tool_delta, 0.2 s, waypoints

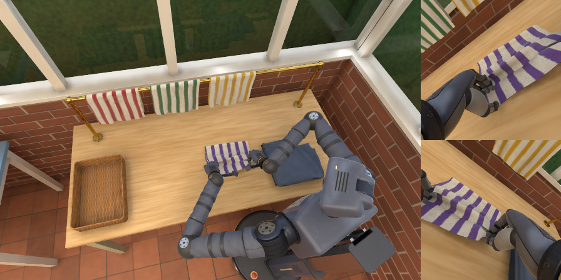R 261 1211 552, -10 99 4, -21 -6 98, 0, tips 13 37 125, 17 52 126, 5 48 125, -13 47 122, -27 49 109. L 67 1255 507, 8 99 7, 22 5 -97, 29, tips 15 -25 124, 21 -68 125, 4 -69 125, -12 -69 122, -27 -71 109. Base. Camera 1273, 3 87 50, 100 -3 0

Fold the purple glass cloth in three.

Rt504525490i502485494m500494497l500500500 L500500504500500500501t500500500i500500500m500500500r500500500l500500500 B500500500
